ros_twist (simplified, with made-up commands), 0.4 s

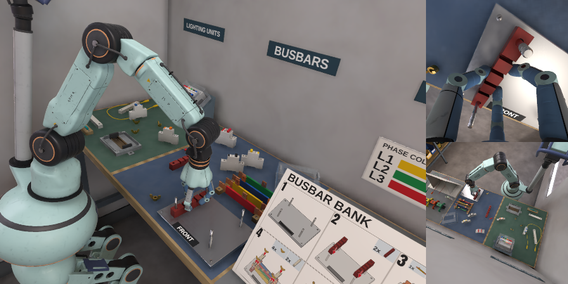R 227 -370 38, -1 7 -100, 1 -100 -7, 34, tips 0 -20 150, 23 14 147, -23 14 147. Base. Camera -229 -891 654, 61 62 -50, 74 -66 9

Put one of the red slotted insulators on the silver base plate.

twist: {linear: {x: 0.000, y: -0.004, z: 0.059}, angular: {x: 0.00, y: 0.00, z: 0.00}}
gripper: {position: 0.056}
thumb: {thumb_x: 0.000, thumb_y: -0.058, thumb_z: -0.006}
index: {index_x: 0.029, index_y: 0.015, index_z: 0.001}
middle: {middle_x: -0.028, middle_y: 0.017, middle_z: 0.000}
cmd_vel: {linear: {x: 0.000, y: 0.000}, angular: {z: 0.000}}
